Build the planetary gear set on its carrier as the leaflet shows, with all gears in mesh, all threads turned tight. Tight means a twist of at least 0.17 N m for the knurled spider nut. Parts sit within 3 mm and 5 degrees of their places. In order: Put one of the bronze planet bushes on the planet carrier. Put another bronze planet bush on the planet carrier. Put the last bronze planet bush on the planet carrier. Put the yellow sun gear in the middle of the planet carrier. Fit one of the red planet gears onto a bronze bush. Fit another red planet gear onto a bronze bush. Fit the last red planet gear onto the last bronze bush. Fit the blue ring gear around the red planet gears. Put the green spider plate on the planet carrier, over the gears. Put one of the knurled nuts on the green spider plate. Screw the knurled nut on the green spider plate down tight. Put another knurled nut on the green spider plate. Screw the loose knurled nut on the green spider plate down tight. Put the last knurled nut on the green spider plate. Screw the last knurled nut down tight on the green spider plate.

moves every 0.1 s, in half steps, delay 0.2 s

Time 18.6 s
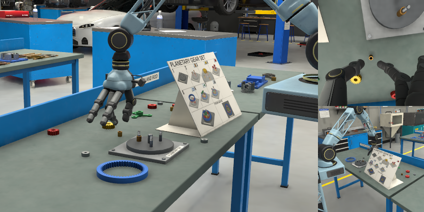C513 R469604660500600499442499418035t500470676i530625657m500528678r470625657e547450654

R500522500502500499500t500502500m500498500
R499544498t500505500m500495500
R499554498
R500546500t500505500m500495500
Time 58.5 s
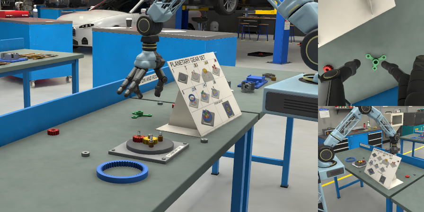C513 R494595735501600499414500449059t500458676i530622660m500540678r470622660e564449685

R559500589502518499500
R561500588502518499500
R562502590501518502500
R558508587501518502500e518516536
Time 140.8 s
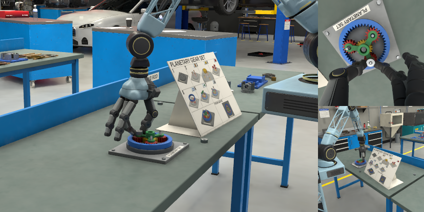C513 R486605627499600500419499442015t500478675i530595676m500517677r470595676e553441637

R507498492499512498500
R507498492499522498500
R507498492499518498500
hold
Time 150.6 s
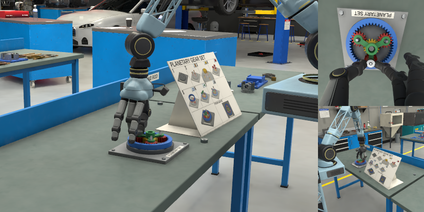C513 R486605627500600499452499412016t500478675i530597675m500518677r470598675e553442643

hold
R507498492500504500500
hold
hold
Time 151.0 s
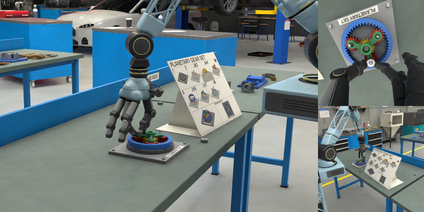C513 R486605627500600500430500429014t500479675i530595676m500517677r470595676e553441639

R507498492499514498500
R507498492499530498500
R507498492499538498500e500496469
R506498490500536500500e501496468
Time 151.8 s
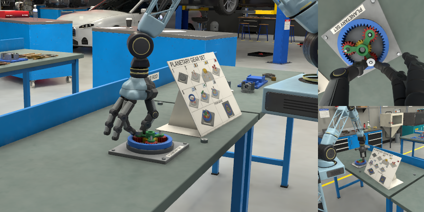C513 R486605628499600500413500450013t500480675i530595676m500516676r470595676e553440634

Rt500521491m500470485
R507496487t500507497m500489496
Rt500499500m500500501
Rm500501500
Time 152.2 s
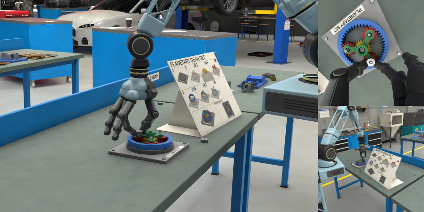C513 R486605628500600500413500451013t500480675i530595676m500516676r470595676e553441634

hold
Rt500501499m500499499
R501498497500492500500t500500499m500501499
R499500498500454500500t500495499i500510495m500506499r500510495
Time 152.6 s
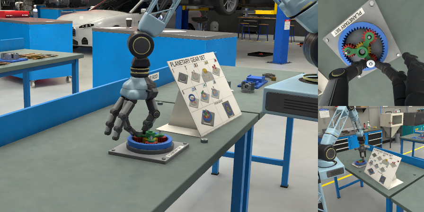C513 R487604627500600500413500451021t500476676i530595676m500520678r470595676e553440634

R501502497500416500500t500494499i500517491m500508500r500519489
R500502500500396500500t500494500i500519489r500520488
R502502499500392500500t500497500i500516489m500503501r500518488
R502500499500392500500t500500501i500512491r500511492
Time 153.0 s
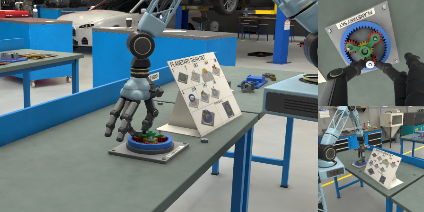C513 R487604626500600500433500426029t500472675i530603672m500524677r470604671e553441638

R500500500500400500500i500510492r500507494
R500498500500438500500r500503497
R500500500500478500500i500503497r500505496
Rr500505496
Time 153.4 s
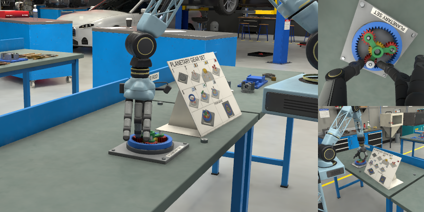C513 R487605626500600500506500400035t500470676i530621660m500528678r470621660e553443650

hold
Rt500502500m500499501
Rt500506500m500496501
Rm500495500r500501499
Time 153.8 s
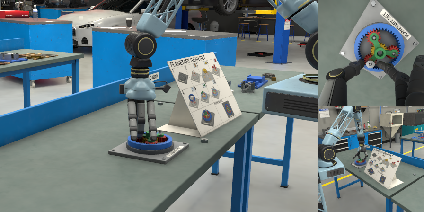C513 R487605626500600500516500401034t500470676i530621660m500528678r470624657e553443651

R503500501500502500500t500506500m500494500
Rt500506500m500494500
R500500500t500501500m500494500
R500500500500502500500m500494500
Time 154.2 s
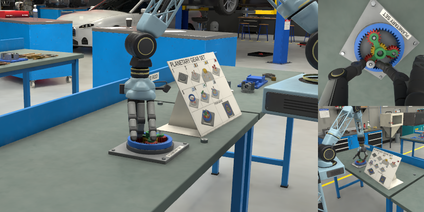C513 R487605626500600500515500401024t500475676i530621660m500523678r470623659e553443651

Rt500507497i500503497m500490496r500501499
Rt500519492i500500499m500474488r500498501
R500500500500502500500t500529486i500497503m500461477r500495504
R500498500t500531485i500494505m500458475r500492506
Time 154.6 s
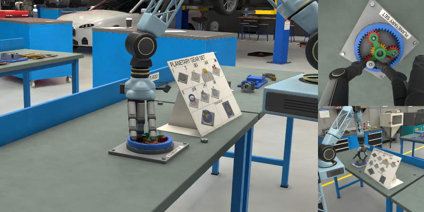C513 R487605626500600500514500401020t500476676i530621661m500519679r470623659e553443651

R500498500500502500500i500494505r500494505
Ri500493505r500496503
R500496500500502500500r500498501
R500496500500506500500i500496503
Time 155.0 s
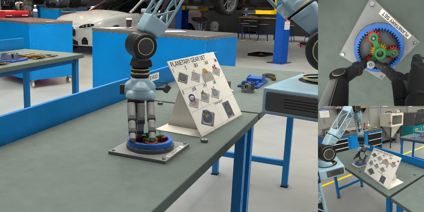C513 R487605626500600500513500401016t500478675i530614666m500518678r470611668e553443651

R500496500500524500500i500495503r500498501
R500496500500546500500i500497502r500495503
R500496500500558500500
R502498499500562500500t500530486i500498501r500495503
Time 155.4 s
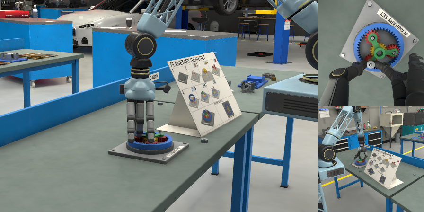C513 R487605626500600499506499400017t500478675i530608670m500518678r470608670e553443650

R506498499502564499500
R508496498502564499500
R508498498500564500500i500498501r500498501
R508498498500562500500
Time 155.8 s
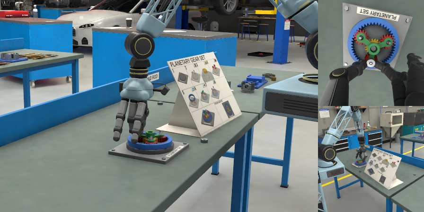C513 R486605627500600500463500407015t500478675i530605672m500517677r470603673e553442644

R505498497499540498500i500497501r500498501
hold
Ri500497501m500461477r500498501
R507498492502500499500i500495502m500460477
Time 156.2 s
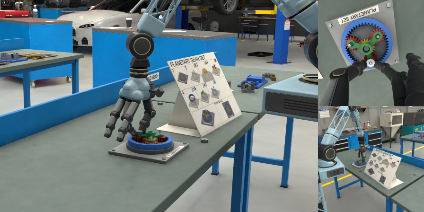C513 R486605627500600500430499429014t500479675i530602673m500516677r470601674e553441639

hold
Ri500495502r500499500
R507498492499502498500
R507498492499514498500r500498500
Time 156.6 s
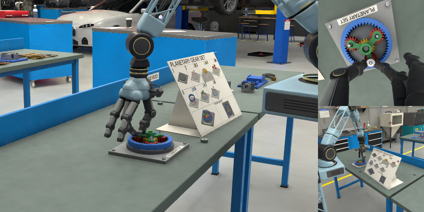C513 R486605627500600500429500430014t500479675i530597675m500516677r470600675e553441638

R507498492499528498500r500497501
R507498492500536500500r500496502
R509498491500536500500
R508498489499522498500
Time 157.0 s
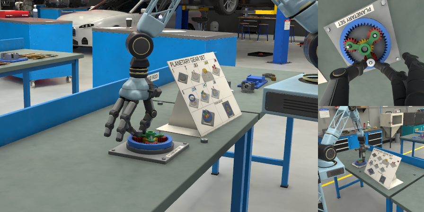C513 R486605628500600500422500438013t500479675i530594676m500516677r470597675e553441637

R507498487499508498500
hold
hold
Rt500515494m500479490
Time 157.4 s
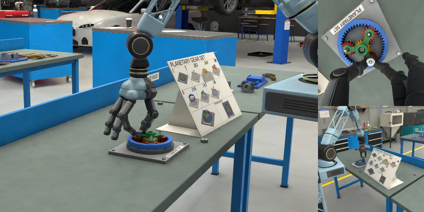C513 R486605628500600500413500451013t500480675i530594676m500516677r470594677e553441635

R509496486t500501500m500499500
Rt500499500m500501500
hold
R504498491t500501499m500499499
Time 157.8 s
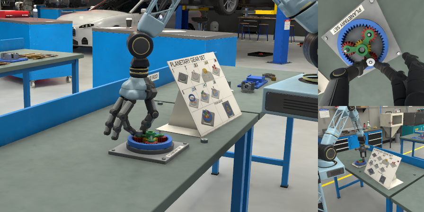C513 R486605628499600500413500451015t500479676i530594676m500517677r470594677e553440635

R502494499t500501499m500499499
R501474515t500498499i500502499m500503499r500502499
R501452538t500493499i500515492m500509500r500516491
R504456572t500489500i500520489m500513500r500519489
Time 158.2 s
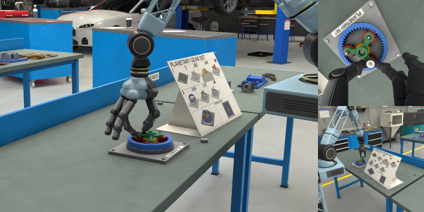C513 R486604627500600500412500452021t500475676i530594676m500520678r470594677e553440634

R503474597i500520488m500511501r500519488
R501490607i500516489r500515489
R501498607i500511492r500512491
R501500607
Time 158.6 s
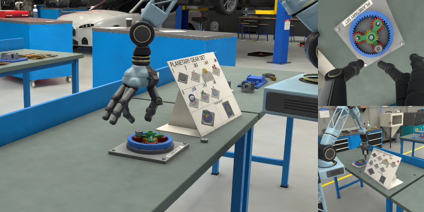C513 R487596640500600500412500452041t500467676i530613666m500531678r470612667e560436642

R501500607i500503497r500504497
R501500607r500501499
R501500607i500503497
R499500608i500504496
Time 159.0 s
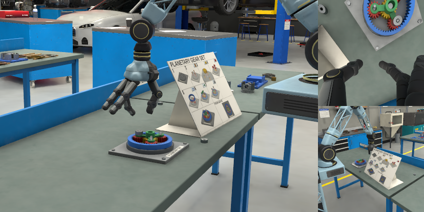C513 R487595664500600499412500452045t500465676i530622659m500533678r470624658e561437654

R502500609r500502498
R502500609e502516544
R504500608e502518544
R507500605r500503497e505518549
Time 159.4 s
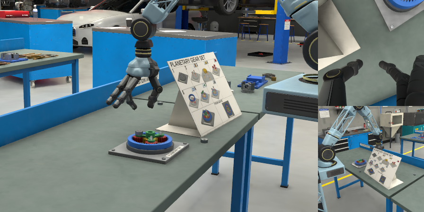C513 R488596687500600499412500452045t500465676i530622660m500533678r470622659e563440667

R508500608
R513500608
R516500606
R519498607
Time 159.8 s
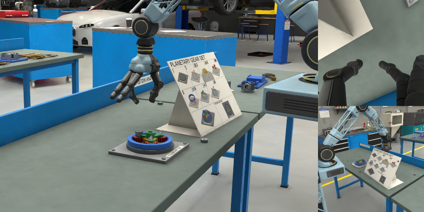C513 R489596710500600499412500452045t500465676i530622660m500533678r470622659e564444677

R523500605
R523500605502498499500
R523500605
R523500605
